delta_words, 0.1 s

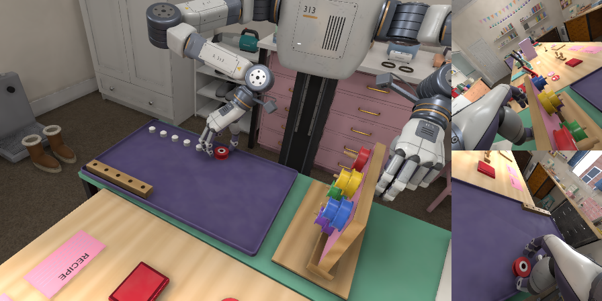R 15 506 673, 0 100 0, -93 0 -37, 48, tips 15 16 124, 24 79 125, 6 79 125, -10 40 65, -21 39 59. L 317 373 401, -26 95 -18, 45 29 85, 46, tips 15 -16 124, 24 -77 125, 7 -77 125, -10 -40 66, -21 -39 59. Base. Camera 535, 3 60 80, 100 -6 0

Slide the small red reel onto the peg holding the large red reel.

R down 8 tipaway 0 open 1t500498500i500501500m500500501r500500500l500501500 L right 0 tipaway 0 close 1t500501500i500500500m500500500r500500500l500500499 B500500500
